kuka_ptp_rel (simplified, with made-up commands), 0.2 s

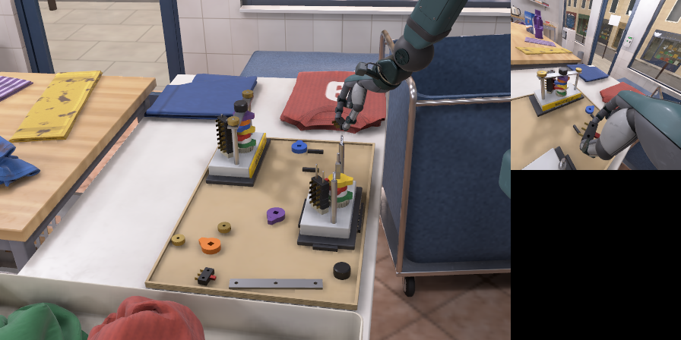R joints 77 21 133 -17 36, 201 -471 176, 39 -11 -91, -26 -97 0, 21, tips 16 22 124, 15 70 126, 7 44 65. Torso joints 695. Base. Camera 932 547 805, -38 -77 -52, -88 48 -5

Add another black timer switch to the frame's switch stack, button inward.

PTP_REL {A1 -5.50, A2 -4.48, A3 3.18, A4 1.17, A5 0.35}
GRIP(5.5)
SET_thumb({thumb_x -0.9, thumb_y 1.4, thumb_z 0.1})
SET_index({index_x 0.0, index_y -2.0, index_z -0.8})
SET_middle({middle_x 0.0, middle_y 0.9, middle_z -0.8})
